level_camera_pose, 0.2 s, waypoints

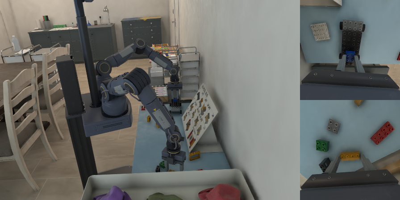R 64 852 959, 0 100 0, 88 0 -47, 67. L 142 790 1715, 0 100 0, -100 0 9, 25. Base. Camera 883, -3 42 91, 100 7 0
R516713490500600500588500453067 L536697679500600500400500509025 B500500500

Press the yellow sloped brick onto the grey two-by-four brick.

R516713490500600500588500453046 L536698679500600500400500508014
